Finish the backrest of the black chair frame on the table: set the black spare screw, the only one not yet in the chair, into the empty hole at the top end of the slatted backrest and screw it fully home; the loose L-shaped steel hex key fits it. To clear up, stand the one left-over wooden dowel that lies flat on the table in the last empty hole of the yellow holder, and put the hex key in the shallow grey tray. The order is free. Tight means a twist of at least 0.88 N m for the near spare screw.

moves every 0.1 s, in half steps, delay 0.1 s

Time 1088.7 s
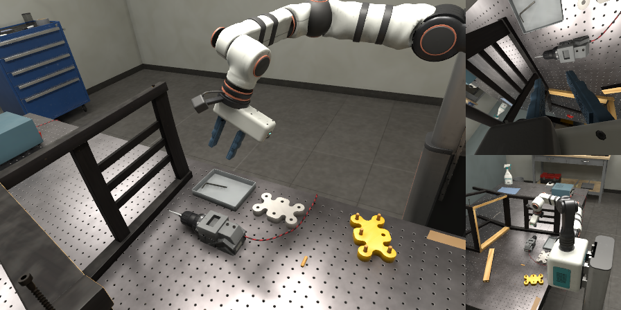C534 R480597397456590499577537448040e546541448

R573590353444462510500
R583562365443468507500
R579534391450476505500
R560514428463484502500
R533502464480492499500
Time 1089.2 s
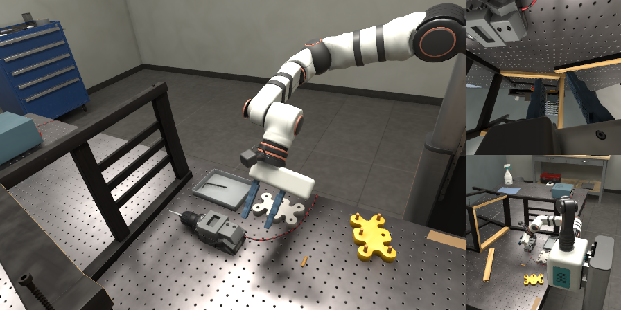C534 R499618360458571444589521460040e550567450

R513500489492496500500
hold
hold
hold
hold
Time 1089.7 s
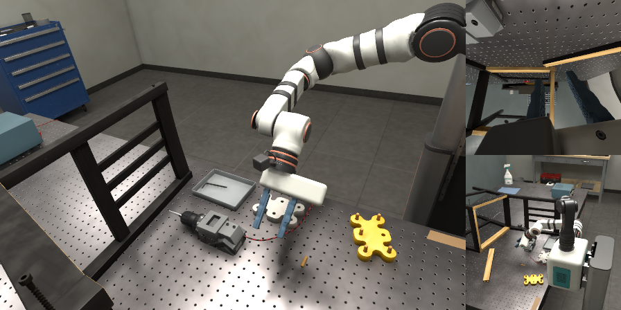C534 R501619358459567439590519461040e550567450

R502498499
R500498498
hold
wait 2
R518518504503502495500
R533538510505506489500
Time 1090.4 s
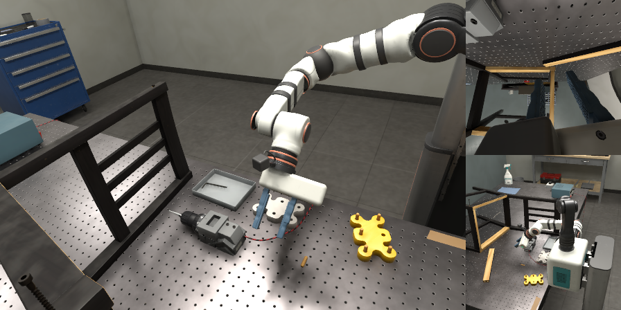C534 R501619357459568438590519461040e550568450

R548556515504510482500
R559570522505512479500
R564572525507514477500
R562566525507514479500
R551550520506512485500
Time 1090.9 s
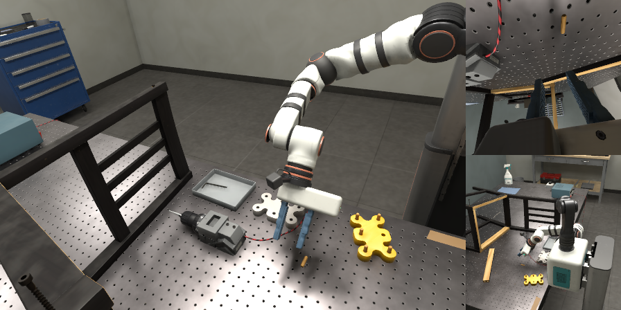C534 R514634362465576445588506453040e554573452

R534532514505508489500
R519516506
R508506502
hold
hold
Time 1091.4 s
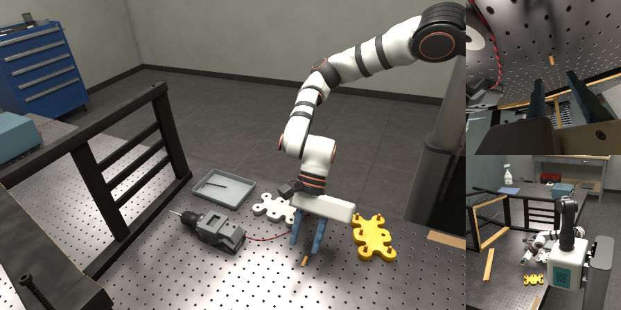C534 R521643366469581450585500447040e557577453

hold
R510514494500500500489
R519528490500500500482
R519532490
R516528491
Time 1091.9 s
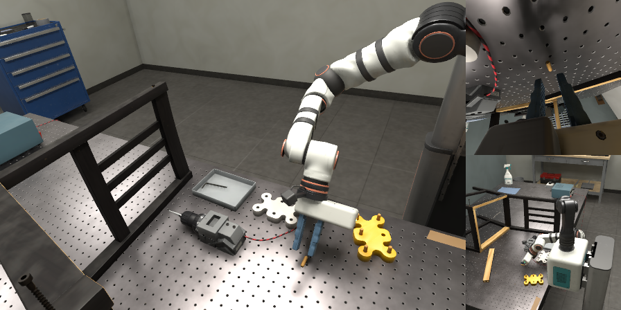C534 R524648364469581450585500447022e561584452

R512524494
R507520496
R507512496
R507506497
R504502499
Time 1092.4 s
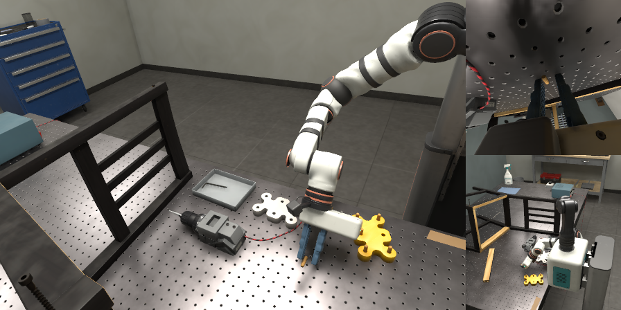C534 R526652363469581450585500448022e564589450

hold
R502500499500500500478
hold
hold
hold
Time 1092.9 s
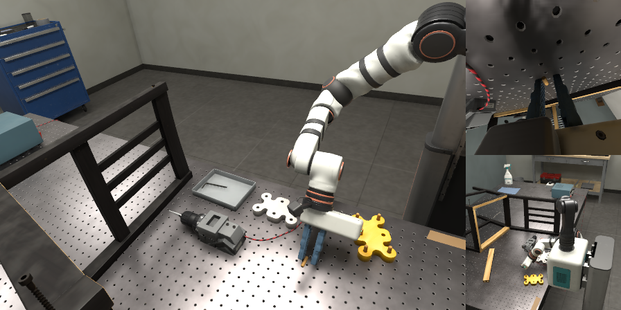C534 R526653363469581450585500448007e564589450

hold
hold
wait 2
R502480500
R502460500
R502448499500502498500
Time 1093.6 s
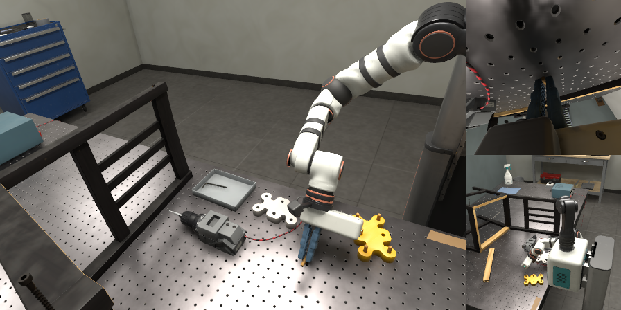C534 R526650363469581450585500447006e562586451

R508446500502504492500
R527458506502516476500
R546474513502530455500
R558484517505538444500
R563486519508542440500
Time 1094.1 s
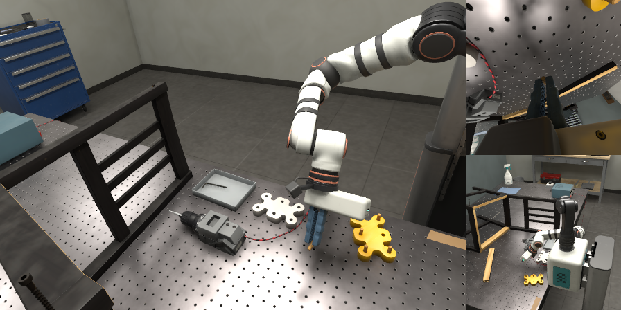C534 R531639365479586454576485437006e555575453

R564484517510544439500
R564482517512542437500
R564482515514542438500
R564482515516542438500
R565482513518540439500
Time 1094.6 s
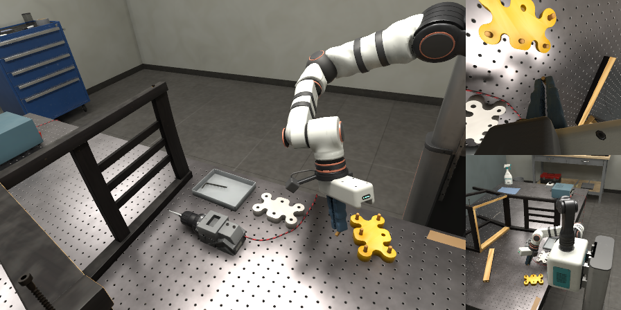C534 R548635370515592464528461412006e553572452

R565482513518538439500
R565486513519538437500
R563492511519538437500
R561502510516536440500
R559512512515534444500
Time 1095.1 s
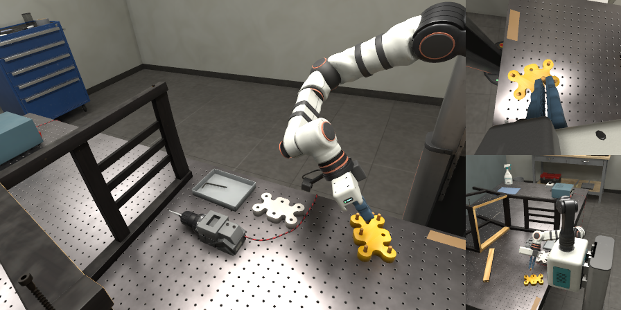C534 R567631373557575465469480407006e559580454

R545514510512526458500
R530512505508518473500
R516506502505510487500
hold
R502500499500500500500
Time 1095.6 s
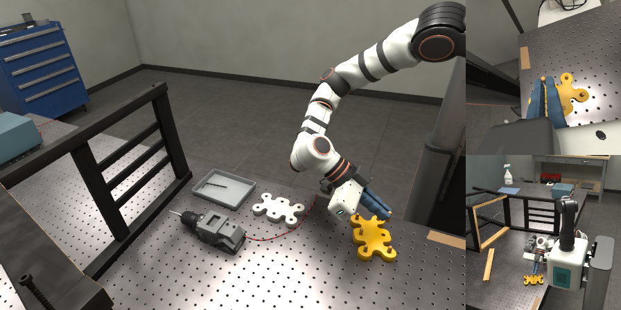C534 R576634375569559459449500414006e564585456

hold
hold
R500500500500500500500
hold
R500510498
R500526498
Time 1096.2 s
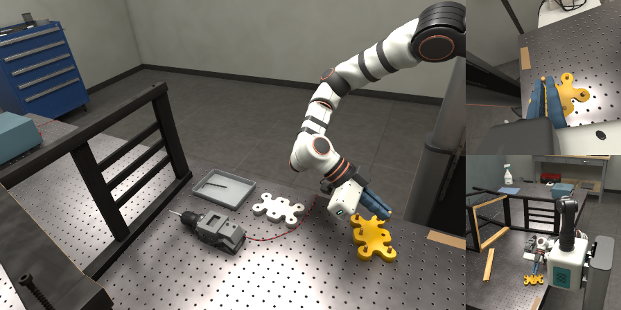C534 R576634376570559459449500414006e565585456

R500536498
R500534498
R500524498
R500512500
R500504500
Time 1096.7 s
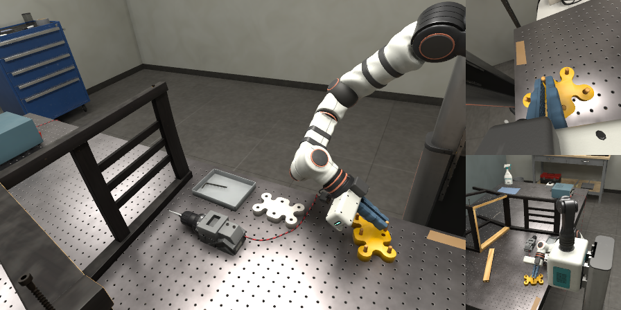C534 R575642375570559459449500414006e569592453

hold
hold
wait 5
R502508499507500512500
R503514497513500524500
R503512495516500528500
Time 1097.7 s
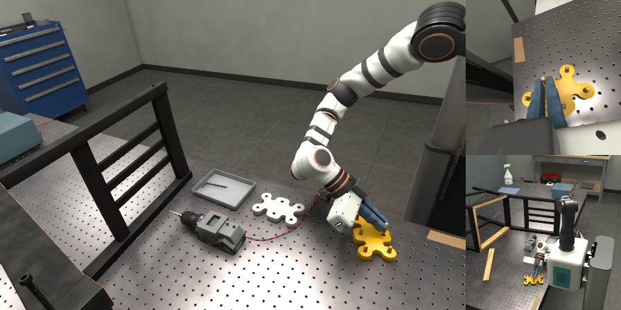C534 R575643375564566462449500414006e569591453

R505508497515500526500
R502506499509500516500
R500506498
R502504499
R505502497
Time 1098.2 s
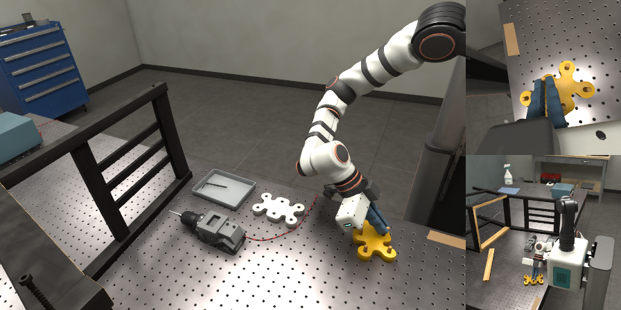C534 R576645375555576467449500414006e568590453

R505500497497500495500
R502500499494500488500
R500502500490500481500
R498502500485500476500
R498504501487500478500
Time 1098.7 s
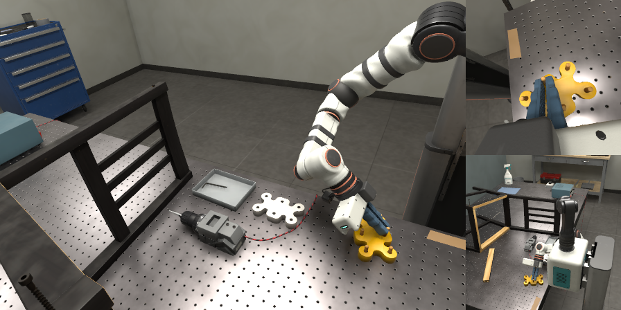C534 R576646375565566461449500414006e570593452

R498506501491500484500
R500504500496500491500
hold
hold
R502500499500500500510
hold
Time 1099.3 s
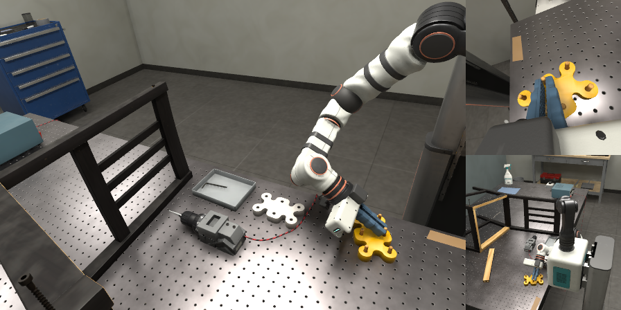C534 R575646375570559459449500414006e572595451

hold
hold
hold
hold
R500490502
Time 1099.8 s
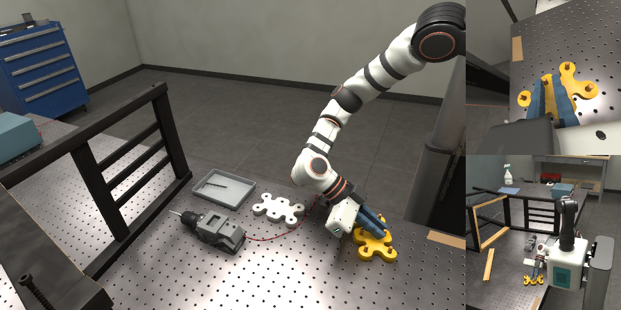C534 R575646375570558459449500414017e572595451

R497476505500500500503
R492462508
R486452509500500500522
R476442513
R470436516500500500513
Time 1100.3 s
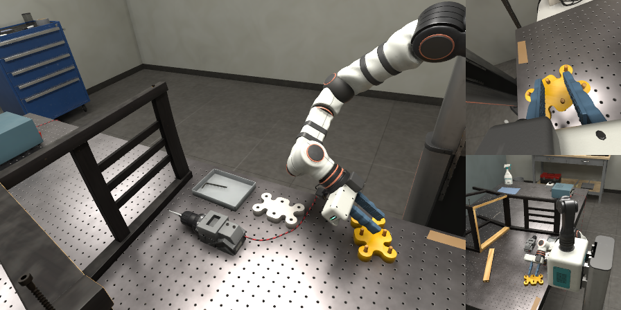C534 R572635378570559458449500414039e564584456

R472446514
R481462510
R491480504
hold
hold
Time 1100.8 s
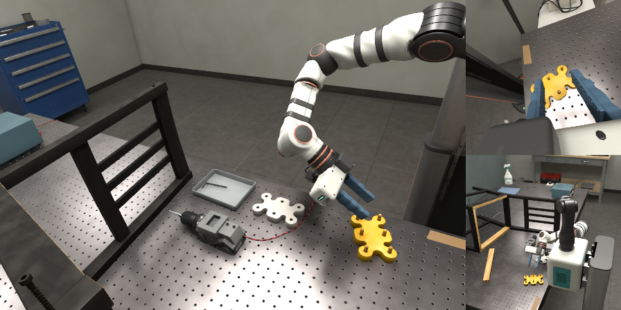C534 R567627380570559458449500414048e555568457

R502498500
hold
hold
hold
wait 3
R500502500
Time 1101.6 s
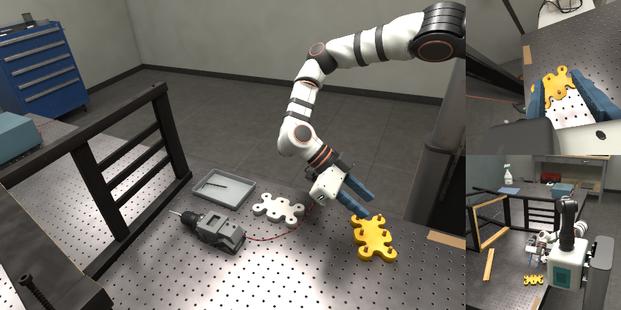C534 R567627380570558458449500414048e555567457

hold
hold
R502498499
hold
hold
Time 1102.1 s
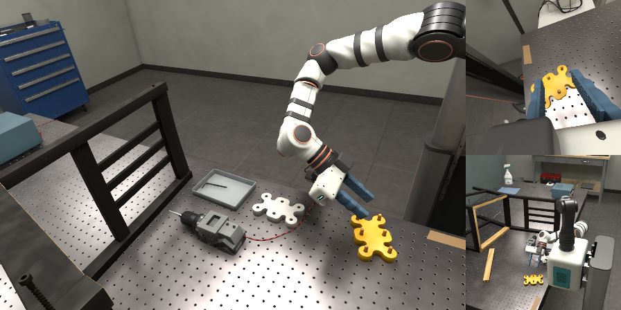C534 R567627380570558458449500414048e555568457

hold
hold
hold
hold
hold
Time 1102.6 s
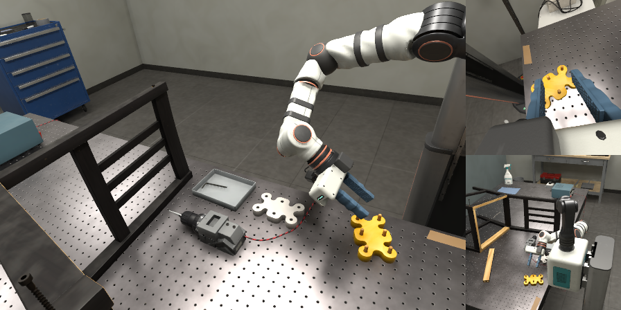C534 R567627380570558458449500414048e555568457

hold
hold
hold
hold
hold
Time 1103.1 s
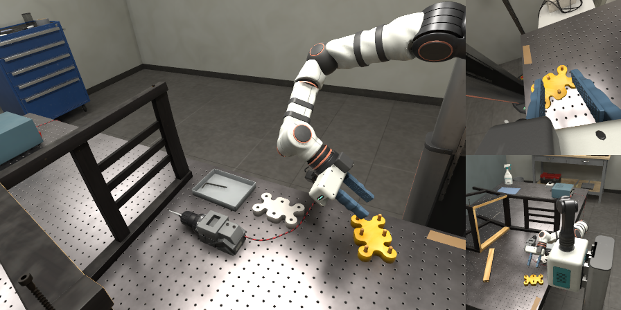C534 R567627380570558458449500414048e555568457

done
